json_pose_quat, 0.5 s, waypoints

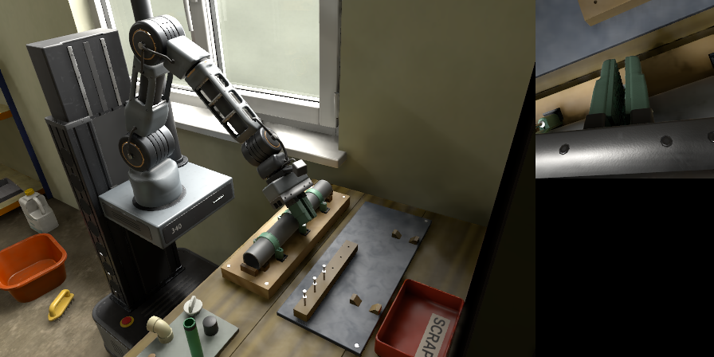R 558 39 69, 70 -11 -71, -16 -99 -1, 6. Base. Camera 961 -568 612, -55 66 -51, 79 61 -7
{"arm": {"position": [0.558, 0.039, 0.069], "rotation": [0.027, 0.921, -0.075, 0.382], "gripper": 0.006}, "base": [0.000, 0.000, 0.000]}

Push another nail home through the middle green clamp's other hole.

{"arm": {"position": [0.559, 0.038, 0.073], "rotation": [0.028, 0.921, -0.075, 0.381], "gripper": 0.017}}
